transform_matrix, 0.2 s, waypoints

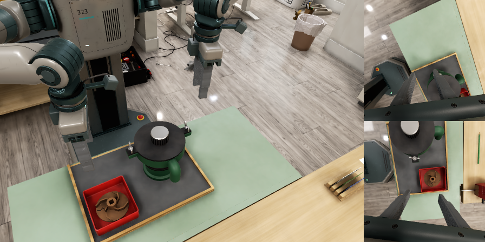R 662 -209 237, 0 0 -100, 97 -24 0, 80. L 605 148 273, 0 0 -100, 96 -26 0, 50. Base. Camera 1121 -231 781, -59 37 -72, 49 87 5
right matrix: 0.244 0.970 -0.004 0.662 0.970 -0.244 0.004 -0.209 0.003 -0.005 -1.000 0.237; gripper: 0.080
left matrix: 0.263 0.965 -0.004 0.605 0.965 -0.263 -0.005 0.148 -0.006 -0.003 -1.000 0.273; gripper: 0.050
base: 0.000 0.000 0.000

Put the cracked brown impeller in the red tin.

done
